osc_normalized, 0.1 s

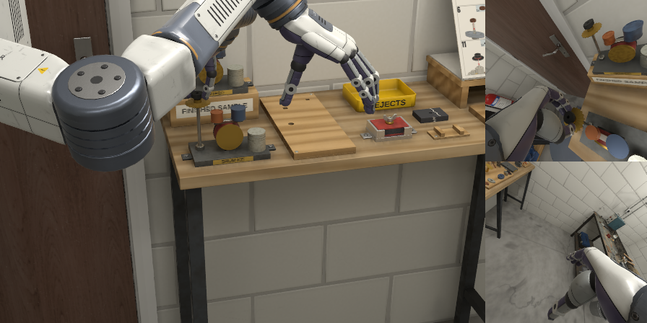R 621 -64 342, 0 0 -100, 100 0 0, 96, tips 15 -12 123, 21 106 124, 4 106 125, -13 107 122, -28 104 102. L 351 417 153, 0 0 -100, 92 -39 0, 23, tips 15 -28 124, 24 -66 125, 6 -65 125, -10 -43 57, -21 -41 52. Base. Camera 603 -1065 757, -9 88 -46, 100 10 -2

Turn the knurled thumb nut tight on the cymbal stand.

[0.000, 0.000, 0.000, 0.000, 0.000, 0.000, -1.00, 0.000, 0.000, 0.000, 0.000, 0.000, 0.000, 0.000, 0.000, 0.000, 0.000, 0.000, 0.000, 0.000, 0.000, 0.000, 0.000, 0.000, 0.000, 0.000, 0.000, 0.000, 0.35, 0.000, 0.000, 0.000, 0.000, 0.000, 0.000, 0.000, -0.008, -0.001, 0.001, 0.000, 0.008, 0.000, 0.000, 0.000, 0.000, 0.000, 0.000]
